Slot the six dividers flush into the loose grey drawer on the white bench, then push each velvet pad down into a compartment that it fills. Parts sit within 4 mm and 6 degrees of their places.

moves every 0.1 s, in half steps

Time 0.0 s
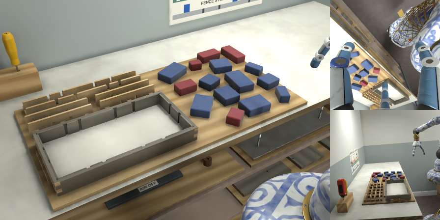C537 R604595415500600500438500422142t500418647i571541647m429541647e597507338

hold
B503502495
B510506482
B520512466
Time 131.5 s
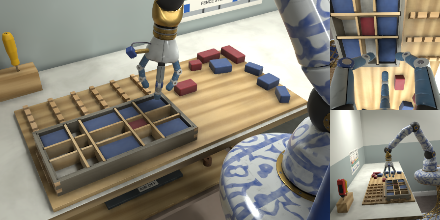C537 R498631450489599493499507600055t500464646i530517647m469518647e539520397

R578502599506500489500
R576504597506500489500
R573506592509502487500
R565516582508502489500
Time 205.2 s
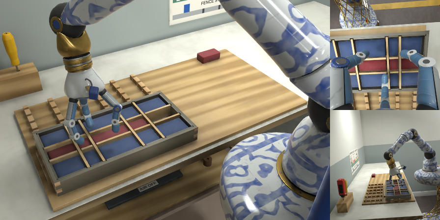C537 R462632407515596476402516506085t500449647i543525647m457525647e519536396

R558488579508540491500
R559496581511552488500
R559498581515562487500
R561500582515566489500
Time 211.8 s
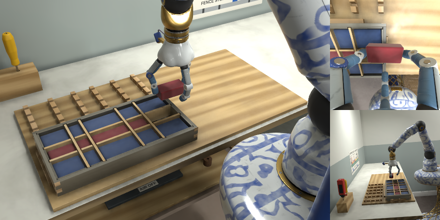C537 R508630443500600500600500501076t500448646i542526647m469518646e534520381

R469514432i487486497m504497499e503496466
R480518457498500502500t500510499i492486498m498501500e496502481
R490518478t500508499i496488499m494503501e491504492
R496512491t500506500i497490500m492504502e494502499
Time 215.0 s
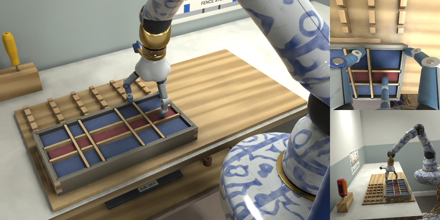C537 R492640446493599511600506503099t500442647i550529647m451529646e524527382

hold
R500502500502500500500
hold
hold
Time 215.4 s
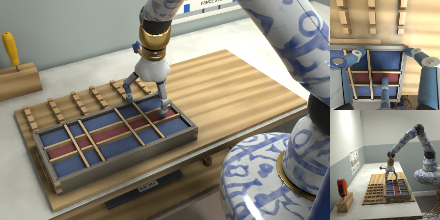C537 R492640446493599512600507503099t500442647i550529647m450529646e524527382

R502484500m500500501
R502464498t500497500i502501500m497501501
R505438495t500491500i507504500m493504500
R513418486498500500500t500486500i512507500m488507500
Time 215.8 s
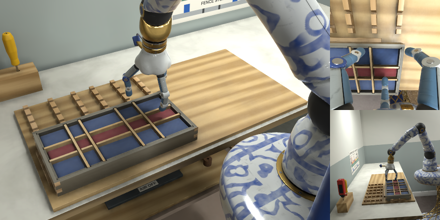C537 R492632446492599512600507503105t500439647i552530647m448530647e528524380

R533408470495500497500t500483500i515509500m486508500
R552408453491500494500t500484500i515509500m485509500
R569420439491500494500
R577436432491500494500
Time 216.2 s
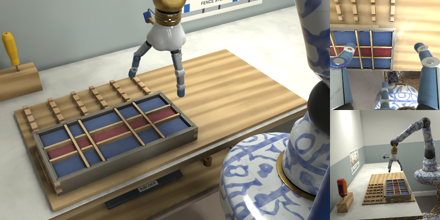C537 R503613436494600507600506503142t500419647i570541647m430541647e547512373

R570450437489500492500i501500500
R559462449489500492500
R542474464491500492500
R529482477493500495500
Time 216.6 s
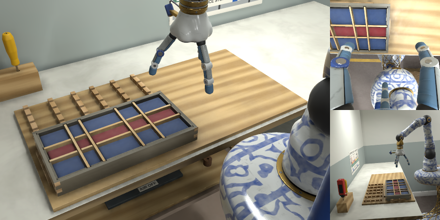C537 R516605426498600501600502503142t500418647i571541647m429541647e575506380

R513490486495500495500
hold
hold
hold
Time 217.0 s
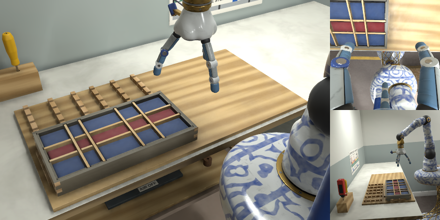C537 R518604424500600499600500503142t500418647i571541647m429541647e578507381

hold
hold
hold
R500500498
hold
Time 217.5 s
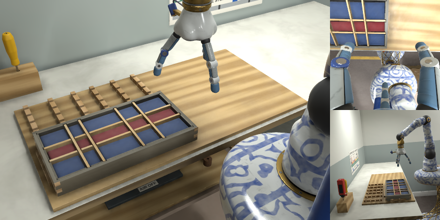C537 R518604424500600499600500503142t500418647i571541647m429541647e578506381

hold
hold
hold
hold
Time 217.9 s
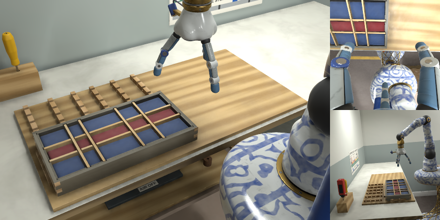C537 R518604424500600499600500503142t500418647i571541647m429541647e578506381

hold
hold
hold
hold
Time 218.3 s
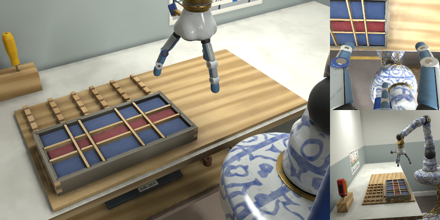C537 R518604424500600499600500503142t500418647i571541647m429541647e578506381

done
